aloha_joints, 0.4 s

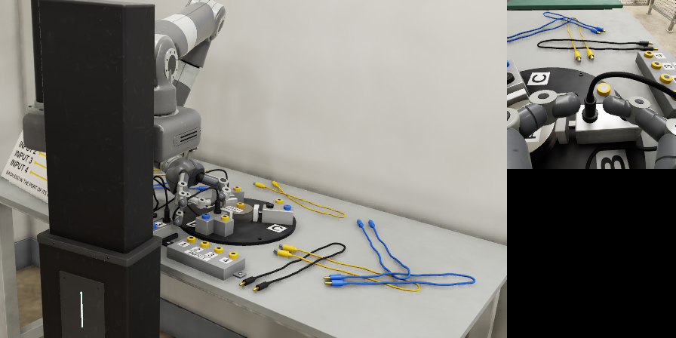R joints -8 73 21 118 -94 102 -101, 305 -65 83, -26 -92 -31, -96 28 -4, 23, tips 0 -24 157, 30 124 157, 0 22 160, -30 125 157. Torso joints 877. Base. Camera -1023 -729 636, 88 38 -30, 41 -91 6
[-0.136, 1.277, 0.364, 2.056, -1.643, 1.784, -1.760, 0.15, 0.000, -0.024, 0.157, 0.030, 0.124, 0.157, 0.000, 0.022, 0.160, -0.030, 0.125, 0.157, 0.877, 0.000, 0.000, 0.000]

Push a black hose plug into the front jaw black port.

[-0.141, 1.237, 0.381, 2.055, -1.628, 1.815, -1.800, 0.15, 0.000, -0.024, 0.157, 0.030, 0.124, 0.157, 0.000, 0.022, 0.160, -0.030, 0.130, 0.151, 0.877, 0.000, 0.000, 0.000]
